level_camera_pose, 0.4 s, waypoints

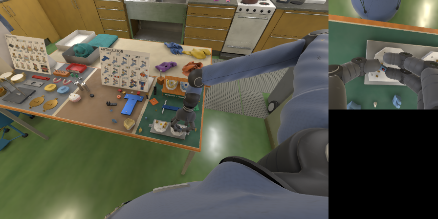R 102 741 408, -14 97 -19, -98 -10 19, 6, tips 0 -17 159, 15 9 159, -15 15 160. Base. Head -20 52. Camera 784, 0 79 61, 100 0 0
R525685352486597481402490519006t500500500i500500500m500500500 B500500500 E500500

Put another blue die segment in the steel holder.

R525687351483596480403486518000t500503498m500496498
